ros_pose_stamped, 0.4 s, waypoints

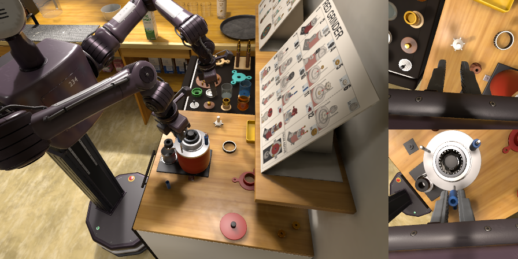R 479 77 235, 6 20 -98, 97 -26 0, 14. L 489 371 196, 15 8 -99, 50 -87 1, 23. Base. Camera 778 -349 856, -32 57 -76, 91 41 -7
right_pose: {position: {x: 0.4785, y: 0.0766, z: 0.2348}, orientation: {x: -0.789, y: -0.605, z: -0.084, w: 0.063}}
right_gripper: {position: 0.0137}
left_pose: {position: {x: 0.4885, y: 0.3711, z: 0.1960}, orientation: {x: -0.963, y: -0.256, z: -0.083, w: 0.018}}
left_gripper: {position: 0.0228}
base: {forward: 0.0000, left: 0.0000, turn_left: 0.000}

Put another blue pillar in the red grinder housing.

right_pose: {position: {x: 0.4792, y: 0.0765, z: 0.2281}, orientation: {x: -0.789, y: -0.605, z: -0.084, w: 0.063}}
right_gripper: {position: 0.0000}
left_pose: {position: {x: 0.4883, y: 0.3711, z: 0.1961}, orientation: {x: -0.963, y: -0.256, z: -0.083, w: 0.019}}
base: {forward: 0.0001, left: 0.0002, turn_left: 0.000}
